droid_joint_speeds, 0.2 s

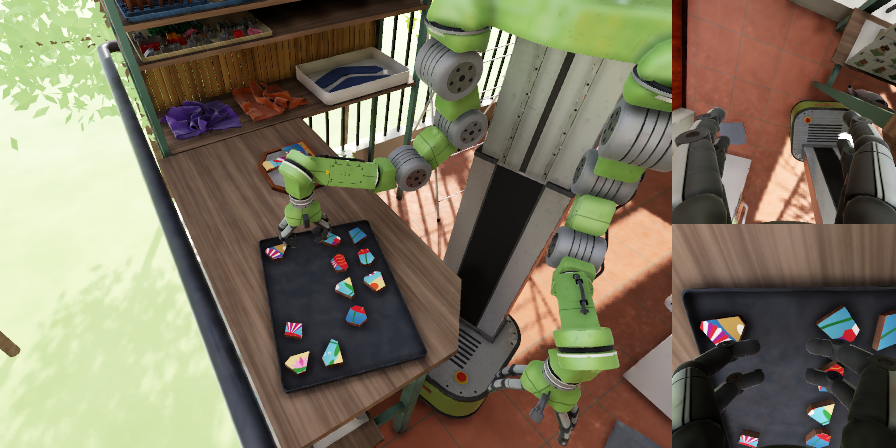R joints 27 -25 62 73 122 145 -54, 400 -364 57, 0 -1 -100, -85 52 0, 45, tips 18 -31 131, 18 30 130, -18 30 130, -18 -30 130. L joints 16 -27 53 85 59 -146 132, 396 291 39, 0 0 -100, 0 -100 0, 126, tips 18 74 147, 18 -74 147, -18 -74 147, -18 74 147. Torso joints 688. Base. Camera 875 202 872, -51 -48 -72, -68 73 -1

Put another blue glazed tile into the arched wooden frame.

[-0.53, -0.13, 0.21, -0.16, 0.13, -0.18, -1.15, 0.64, 0.000, 0.000, 0.000, 0.000, 0.000, 0.000, 0.000, 0.000, 0.000, 0.000, 0.000, 0.000, 0.00, 0.00, 0.00, 0.00, 0.00, 0.00, 0.00, 0.00, 0.000, 0.000, 0.000, 0.000, 0.000, 0.000, 0.000, 0.000, 0.000, 0.000, 0.000, 0.000, 0.000, 0.000, 0.000, 0.00]
